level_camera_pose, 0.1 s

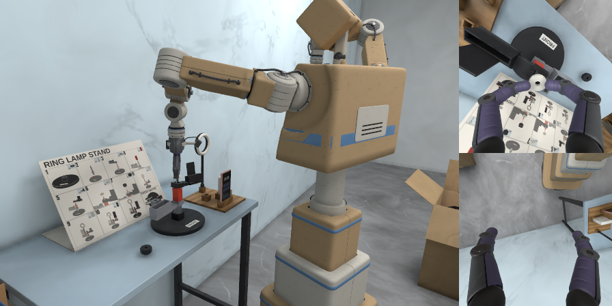R 401 106 1553, -1 100 0, -77 0 -64, 126, tips 0 -74 146, 0 74 147. L -178 374 1096, 0 100 0, 8 0 -100, 21, tips 0 23 131, 0 -15 131. Base. Camera 555, 1 25 97, 100 -3 0
R600526638499600500423500436126t500500500i500500500 L456594524500600500508500400021t500500500i500500500 B500500500

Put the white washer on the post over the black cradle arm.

L455594524500600499509499400007t500497498i500506497
